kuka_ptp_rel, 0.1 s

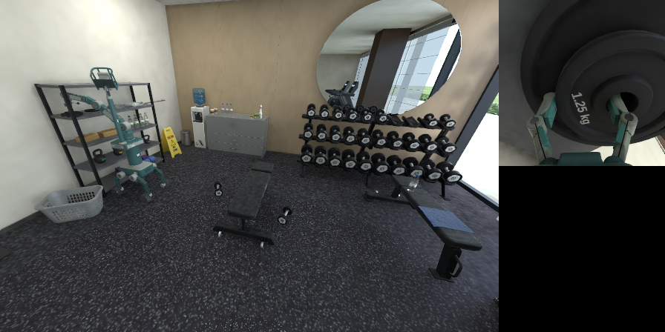R joints -18 37 41 0 102 -32, 587 180 1179, -1 0 -100, -76 65 1, 52. Base. Camera -2172 1846 1642, 23 -87 -44, -96 -27 3

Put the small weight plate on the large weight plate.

GRIP(41.9)
